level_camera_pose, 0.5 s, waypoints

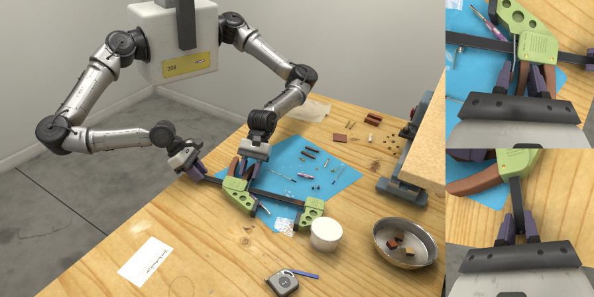R -74 697 779, 63 74 -24, -36 0 -93, 20. L 82 687 772, -26 72 -65, -93 0 37, 32. Base. Camera 723, 0 61 80, 100 0 0
R482674445563574476464500407020 L520672443474572435407500537032 B500500500

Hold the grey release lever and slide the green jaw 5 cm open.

R482674445563574476464500407000 L511672446475572435407500536023
